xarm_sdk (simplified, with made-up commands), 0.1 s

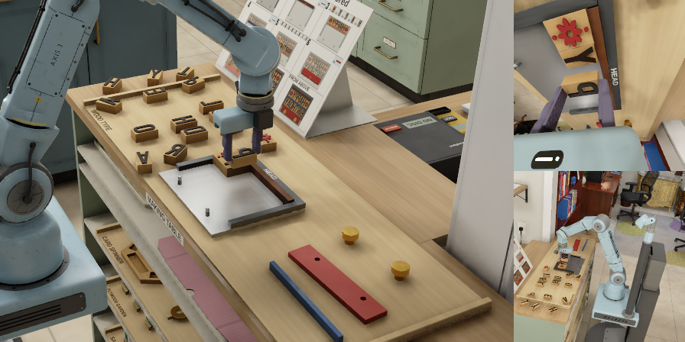R 496 -84 76, 0 -1 -100, 100 0 0, 50. Camera -199 -1320 860, 43 75 -51, 88 -48 3
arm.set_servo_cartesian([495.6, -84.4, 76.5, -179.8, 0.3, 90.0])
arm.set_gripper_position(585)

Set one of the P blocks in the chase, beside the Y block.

arm.set_servo_cartesian([495.8, -83.3, 74.0, -179.8, 0.5, 89.9])
arm.set_gripper_position(475)
